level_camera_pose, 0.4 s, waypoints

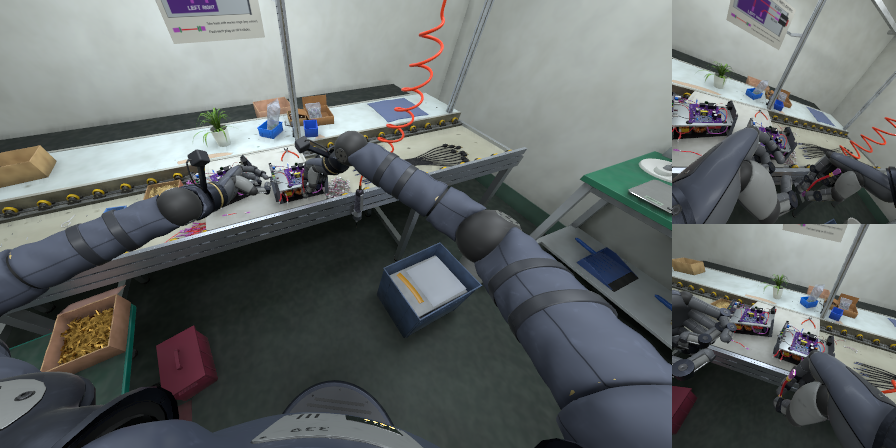R -90 432 504, -39 90 -17, -33 4 94, 0, tips 14 39 124, 17 55 125, 7 45 63, -10 43 56, -22 42 51. L -174 373 477, 83 44 35, 39 0 -92, 8, tips 18 -30 107, 18 -63 108, 6 -44 74, -9 -40 66, -21 -39 60. Base. Head 6 49. Camera 744, 0 75 66, 100 0 0
R478608376461590483467504594000t500500500i500500500m500500500r500500500l500500500 L457593369583544535539500408008t500500500i500500500m500500500r500500500l500500500 B500500500 E500500

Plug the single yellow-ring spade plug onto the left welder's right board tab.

R477608376t501510497i501491497l501499501 L457593369583544535539500408009r500501500 B511500509
